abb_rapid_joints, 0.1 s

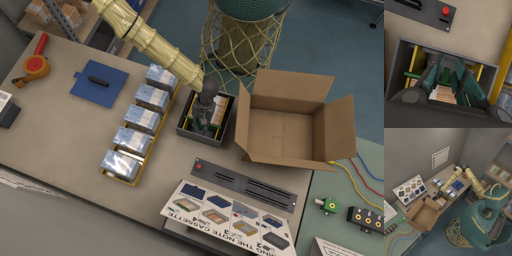R joints 106 19 50 114 69 53 100, 675 21 99, 31 3 -95, 4 -100 -1, 26. Torso joints 793. Base. Camera 1053 153 1207, -31 -14 -94, -37 93 -2
MoveAbsJ [106.5,19.1,49.9,113.8,68.9,52.8,100.2], vmax, fine, tool0;
g_MoveTo 26.2;
Set_torso [792.8];
Set_base [0.0,0.0,0.0];

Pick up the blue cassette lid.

Set_base [0.1,0.0,0.0];
